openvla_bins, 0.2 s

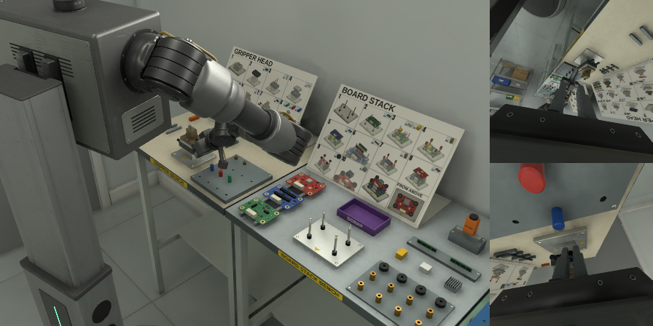R -152 -32 1641, -45 31 84, -75 37 -54, 8. L -414 -243 1612, 63 77 9, 49 -48 73, 21. Base. Camera 1774, -1 -84 -54

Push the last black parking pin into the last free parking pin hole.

125 126 130 128 128 128 1 128 128 128 128 128 128 48 128 128 128
